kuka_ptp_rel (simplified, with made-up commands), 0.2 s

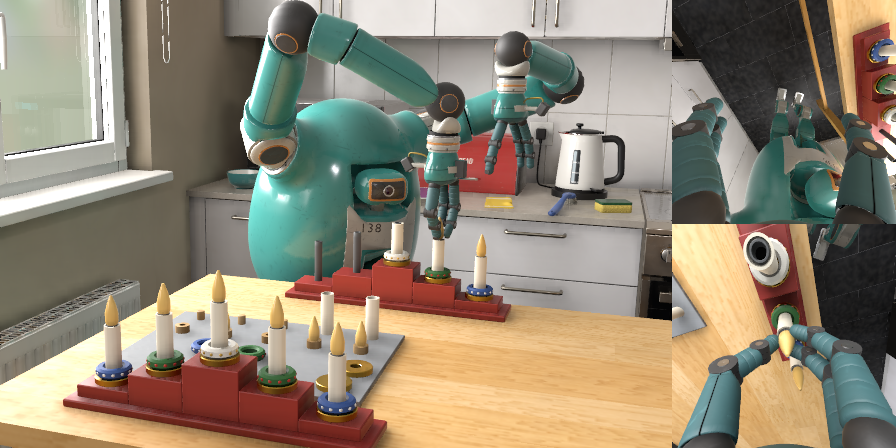R joints 143 51 -123 107 -49 61 127, 417 -104 154, -1 0 -100, -36 93 1, 7, tips 0 -12 145, 12 14 147, -12 9 147. L joints 111 69 -62 117 -62 101 -1, 350 155 251, 1 0 -100, 19 -98 0, 126, tips 0 75 145, 12 -74 147, -12 -74 147. Torso joints 474. Base. Camera 1485 -1167 467, -78 60 -20, 61 79 1

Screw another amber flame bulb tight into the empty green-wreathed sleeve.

R: PTP_REL {A1 -2.67, A2 1.34, A3 3.83, A4 0.03, A5 -2.93, A6 2.30, A7 -15.25}
R: GRIP(8.6)
R: SET_thumb({thumb_x 0.0, thumb_y -5.9, thumb_z 1.7})
R: SET_index({index_x 0.0, index_y 5.6, index_z 1.5})
R: SET_middle({middle_x 0.0, middle_y 3.9, middle_z 1.0})
